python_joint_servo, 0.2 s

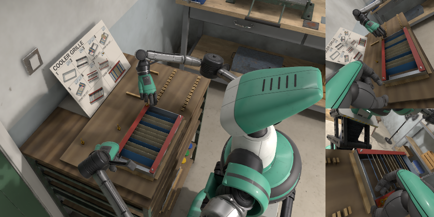R joints 94 34 -72 64 117 -107 -93, 535 -164 82, 0 0 -100, -66 75 0, 32, tips 15 23 124, 24 69 125, 6 70 125, -10 40 66, -21 39 60. L joints 125 73 -94 100 128 -78 -41, 470 256 200, 0 -6 -100, -33 94 -6, 12, tips 15 -28 124, 15 -66 126, 7 -44 74, -10 -40 66, -21 -39 60. Torso joints 202. Base. Camera 121 662 1080, 26 -60 -75, -91 -40 1
right.servo_j([1.641, 0.591, -1.248, 1.121, 2.036, -1.863, -1.626])
right.gripper.move(0.032)
right.move_thumb(0.015, 0.023, 0.124)
right.move_index(0.024, 0.069, 0.125)
right.move_middle(0.006, 0.070, 0.125)
right.move_ring(-0.010, 0.040, 0.066)
right.move_little(-0.021, 0.039, 0.060)
left.servo_j([2.185, 1.280, -1.646, 1.747, 2.232, -1.362, -0.708])
left.gripper.move(0.012)
left.move_thumb(0.015, -0.028, 0.124)
left.move_index(0.015, -0.066, 0.126)
left.move_middle(0.007, -0.044, 0.074)
left.move_ring(-0.010, -0.040, 0.066)
left.move_little(-0.021, -0.039, 0.060)
torso.move(0.202)
base.move(0.000, 0.000, 0.000)

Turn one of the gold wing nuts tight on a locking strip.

right.servo_j([1.649, 0.512, -1.260, 1.014, 2.008, -1.895, -1.712])
right.gripper.move(0.020)
right.move_thumb(0.015, 0.030, 0.124)
right.move_index(0.024, 0.062, 0.125)
right.move_middle(0.006, 0.063, 0.125)
right.move_ring(-0.010, 0.040, 0.065)
left.servo_j([2.186, 1.281, -1.645, 1.749, 2.232, -1.362, -0.707])
left.move_thumb(0.015, -0.027, 0.124)
left.move_index(0.015, -0.066, 0.125)
left.move_ring(-0.010, -0.041, 0.066)
